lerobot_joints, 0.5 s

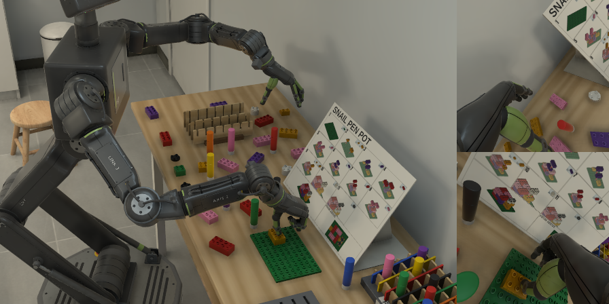R joints 42 37 -30 77 51 -67 -7, 600 -284 39, -1 -1 -100, 93 37 -1, 28, tips 15 17 124, 15 76 126, 6 44 74, -10 40 66, -21 39 59. L joints 80 42 -73 96 55 -78 54, 578 182 181, -1 -1 -100, -100 0 1, 96, tips 15 12 123, 21 -106 124, 4 -106 125, -13 -107 122, -28 -104 102. Torso joints 367. Base. Camera 484 -1619 1143, -3 84 -54, 100 5 2
{"right_j1.pos": 42.4, "right_j2.pos": 36.5, "right_j3.pos": -30.3, "right_j4.pos": 77.4, "right_j5.pos": 51.1, "right_j6.pos": -66.6, "right_j7.pos": -6.6, "right_grip.pos": 29, "right_thumb_x.pos": 14.9, "right_thumb_y.pos": 17.0, "right_thumb_z.pos": 124.1, "right_index_x.pos": 15.1, "right_index_y.pos": 75.8, "right_index_z.pos": 125.8, "right_middle_x.pos": 6.2, "right_middle_y.pos": 43.6, "right_middle_z.pos": 73.8, "right_ring_x.pos": -9.8, "right_ring_y.pos": 40.2, "right_ring_z.pos": 66.1, "right_little_x.pos": -21.4, "right_little_y.pos": 38.8, "right_little_z.pos": 59.2, "left_j1.pos": 79.8, "left_j2.pos": 41.6, "left_j3.pos": -73.3, "left_j4.pos": 96.4, "left_j5.pos": 54.6, "left_j6.pos": -78.0, "left_j7.pos": 53.6, "left_grip.pos": 100, "left_thumb_x.pos": 15.1, "left_thumb_y.pos": 12.0, "left_thumb_z.pos": 123.1, "left_index_x.pos": 21.1, "left_index_y.pos": -105.7, "left_index_z.pos": 124.2, "left_middle_x.pos": 4.0, "left_middle_y.pos": -106.2, "left_middle_z.pos": 125.3, "left_ring_x.pos": -12.5, "left_ring_y.pos": -106.9, "left_ring_z.pos": 121.6, "left_little_x.pos": -28.1, "left_little_y.pos": -104.4, "left_little_z.pos": 102.2, "t1.pos": 367.0, "forward.pos": 0.0, "left.pos": 0.0, "turn_left.pos": 0.0}

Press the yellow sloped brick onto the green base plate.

{"right_j1.pos": 42.4, "right_j2.pos": 37.6, "right_j3.pos": -29.7, "right_j4.pos": 80.3, "right_j5.pos": 51.3, "right_j6.pos": -67.9, "right_j7.pos": -5.3, "right_grip.pos": 27, "right_thumb_x.pos": 14.9, "right_thumb_y.pos": 18.7, "right_thumb_z.pos": 124.2, "right_index_x.pos": 15.1, "right_index_y.pos": 76.0, "right_index_z.pos": 125.8, "right_middle_x.pos": 6.2, "right_middle_y.pos": 43.8, "right_middle_z.pos": 73.5, "right_ring_x.pos": -9.9, "right_ring_y.pos": 40.3, "right_ring_z.pos": 65.9, "right_little_x.pos": -21.2, "right_little_y.pos": 38.7, "right_little_z.pos": 59.1, "left_j1.pos": 79.8, "left_j2.pos": 41.8, "left_j3.pos": -73.3, "left_j4.pos": 96.8, "left_j5.pos": 54.6, "left_j6.pos": -78.2, "left_j7.pos": 53.8, "left_grip.pos": 100, "left_thumb_x.pos": 15.1, "left_thumb_y.pos": 12.0, "left_thumb_z.pos": 123.1, "left_index_x.pos": 21.1, "left_index_y.pos": -105.7, "left_index_z.pos": 124.2, "left_middle_x.pos": 4.0, "left_middle_y.pos": -106.2, "left_middle_z.pos": 125.3, "left_ring_x.pos": -12.5, "left_ring_y.pos": -106.9, "left_ring_z.pos": 121.6, "left_little_x.pos": -28.1, "left_little_y.pos": -104.4, "left_little_z.pos": 102.2, "t1.pos": 367.0, "forward.pos": 0.0, "left.pos": 0.1, "turn_left.pos": 0.0}
